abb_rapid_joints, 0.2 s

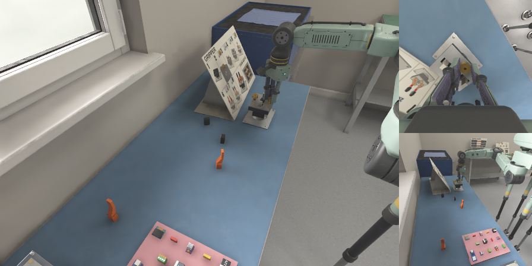R joints 95 107 -93 100 107 -85 131, 589 -357 112, -1 0 -100, -79 61 0, 22. Torso joints 618. Base. Camera 405 480 627, 41 -63 -66, -85 -53 -2
MoveAbsJ [95.2,107.4,-92.7,100.0,106.7,-84.9,131.1], vmax, fine, tool0;
g_MoveTo 22.4;
Set_torso [617.7];
Set_base [0.0,0.0,0.0];

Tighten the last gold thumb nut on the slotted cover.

MoveAbsJ [95.0,110.2,-95.1,100.2,109.0,-81.9,158.9], vmax, fine, tool0;
g_MoveTo 16.7;
Set_torso [616.7];
Set_base [0.0,0.1,0.0];
